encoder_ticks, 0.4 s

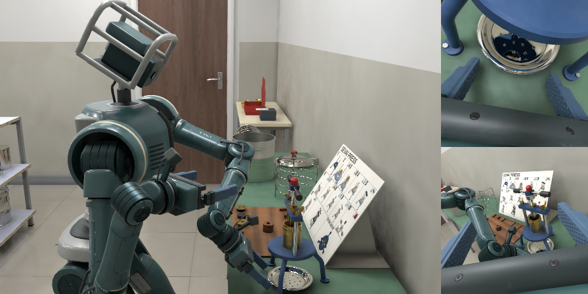R joints 2 22 57 139 -67 93 -21, 301 -279 338, 60 80 -7, 80 -61 -3, 110. L joints 73 -8 -113 91 -148 90 118, 426 -94 14, 69 7 -72, 10 -100 0, 90. Torso joints 376. Base. Camera 406 -1171 655, -9 96 -26, 100 9 0
2073,2298,2698,3635,1280,3104,1809,110,2882,1957,762,3086,360,3071,3395,90,376,0,0,2048

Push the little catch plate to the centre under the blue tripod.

2070,2293,2698,3635,1279,3106,1804,110,2919,1960,764,3213,420,3145,3463,90,379,0,0,2048
